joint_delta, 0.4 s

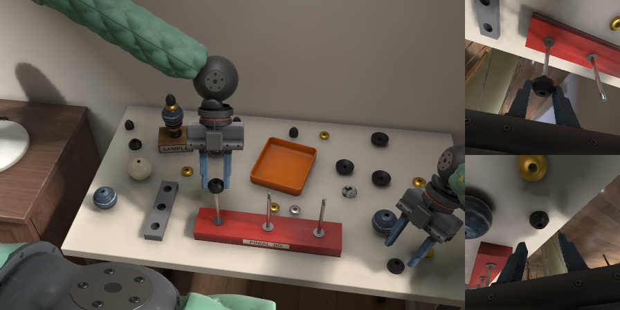R joints 63 83 -82 103 -72 88 -125, 547 -584 62, -39 32 -87, -63 -78 0, 49. L joints 106 7 -118 103 134 -59 86, 542 -196 162, -48 -11 -87, 23 -97 0, 33. Torso joints 718. Base. Camera -78 -430 913, 67 21 -71, 28 -96 -2

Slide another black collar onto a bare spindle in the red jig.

L498498496499500504497491 B500500500
